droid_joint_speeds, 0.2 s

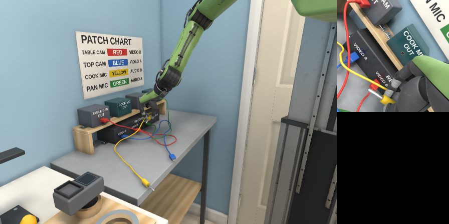R joints -55 68 99 -54 105, 183 -588 896, -20 -21 -96, 58 -82 6, 9, tips 15 34 124, 24 57 125, 7 58 125, -10 43 56. Torso joints 866. Base. Camera 610 157 1174, -56 -78 -29, -81 58 -1

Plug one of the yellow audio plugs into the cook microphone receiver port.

[0.22, -0.10, -0.01, -0.55, 0.26, 1.00, 0.000, 0.000, 0.000, 0.000, 0.000, 0.000, 0.000, 0.000, 0.000, 0.000, 0.000, 0.000, 0.000, 0.000, 0.000, 0.00]
